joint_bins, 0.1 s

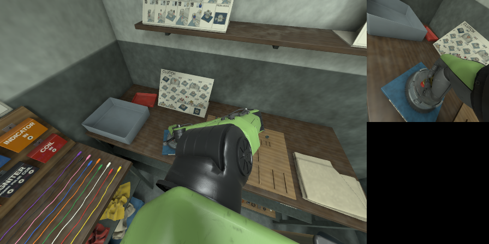R joints -39 54 123 -66 87, 299 -407 93, 2 -2 -100, 70 -72 3, 5, tips 17 33 106, 18 62 108, 7 43 74, -10 40 66. Torso joints 868. Base. Head -66 52. Camera 80 -69 767, 25 -56 -79, -91 -41 0

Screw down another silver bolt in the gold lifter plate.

123 135 127 140 125 12 128 128 128 128 128 128 128 128 128 128 128 128 128 128 128 128 128 128
